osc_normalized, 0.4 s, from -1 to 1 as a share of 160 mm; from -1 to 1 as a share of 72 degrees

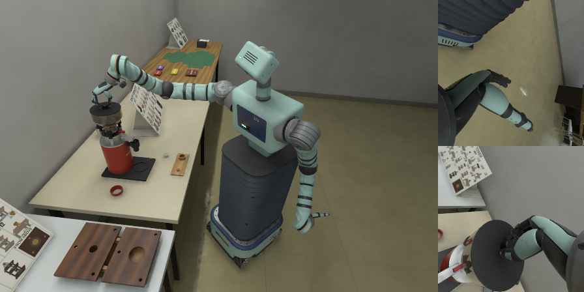R 628 -430 1105, 1 -4 -100, 94 -33 2, 20, tips 12 21 105, 17 53 105, 4 56 105. L -130 396 583, -89 44 7, 31 49 82, 81, tips 13 10 103, 18 -89 104, 3 -90 105. Base. Camera 837 597 1633, -52 -59 -62, -77 63 5

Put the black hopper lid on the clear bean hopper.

[0.000, 0.000, 0.000, 0.000, 0.000, 0.000, 0.18, 0.003, -0.061, -0.004, -0.003, 0.066, 0.001, -0.001, 0.055, 0.001, 0.000, 0.000, 0.000, 0.000, 0.000, 0.000, -1.00, 0.000, 0.000, 0.000, 0.000, 0.000, 0.000, 0.000, 0.000, 0.000, 0.000, 0.000, 0.000]
